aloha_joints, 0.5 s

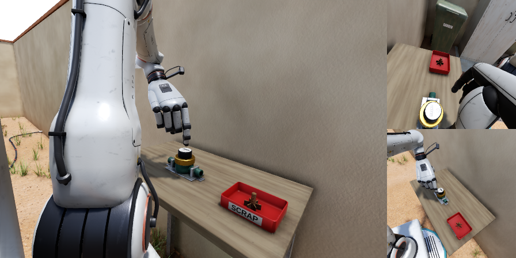R joints -55 6 100 -67 127 118, 382 268 932, 22 2 -98, -22 -97 -7, 64, tips 21 8 176, 21 125 178, 9 62 105, -14 57 94, -30 56 85. Torso joints 328. Camera 6 -232 1099, 65 73 -22, 76 -65 6
[-0.964, 0.108, 1.737, -1.165, 2.221, 2.063, 0.47, 0.021, 0.008, 0.176, 0.021, 0.125, 0.178, 0.009, 0.062, 0.105, -0.014, 0.057, 0.094, -0.030, 0.056, 0.085, 0.328]

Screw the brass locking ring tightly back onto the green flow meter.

[-1.147, -0.120, 1.973, -1.260, 2.034, 2.143, 0.47, 0.021, 0.008, 0.176, 0.021, 0.125, 0.178, 0.009, 0.062, 0.105, -0.014, 0.057, 0.094, -0.030, 0.056, 0.085, 0.328]
